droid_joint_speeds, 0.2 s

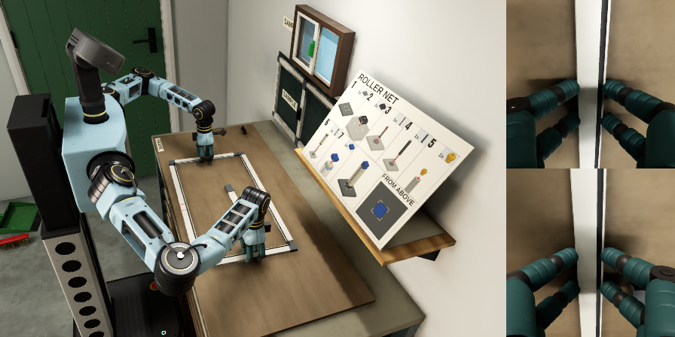R joints 55 68 -62 112 -104 89 134, 431 -306 26, 0 -1 -100, 6 100 -1, 19, tips 18 -18 130, 19 17 130, -19 17 130, -19 -18 130. L joints 78 63 -90 116 -100 83 -38, 419 241 26, 0 1 -100, -4 -100 -1, 19, tips 18 18 130, 19 -17 130, -19 -18 130, -19 18 130. Torso joints 656. Base. Camera 122 -1026 937, 30 74 -60, 94 -34 6

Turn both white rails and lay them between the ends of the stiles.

[0.00, -0.02, 0.00, -0.01, 0.00, -0.01, -0.12, 0.96, 0.000, 0.000, 0.000, 0.000, 0.000, 0.000, 0.000, 0.000, 0.000, 0.000, 0.000, 0.000, -0.01, -0.04, 0.00, 0.02, -0.01, 0.01, 0.16, 0.96, 0.000, 0.000, 0.000, 0.000, 0.000, 0.000, 0.000, 0.000, 0.000, 0.000, 0.000, 0.000, 0.000, 0.000, 0.000, 0.00]
